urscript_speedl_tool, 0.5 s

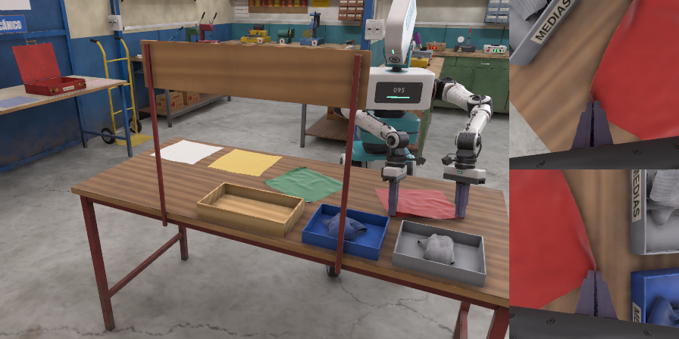R 494 702 1266, -2 97 -24, -58 -21 -79, 2. L 731 702 1251, -1 97 -24, -48 20 85, 2. Base. Camera 1523, 0 39 92, 100 0 0

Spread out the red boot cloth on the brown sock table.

speedl(in_tool([0.001, 0.002, 0.002, 0.00, 0.00, 0.00]), a=5) # right
rq_move(197) # right
speedl(in_tool([-0.001, -0.001, 0.002, 0.00, 0.00, 0.00]), a=5) # left
rq_move(197) # left
set_base([0.000, 0.000, 0.000])
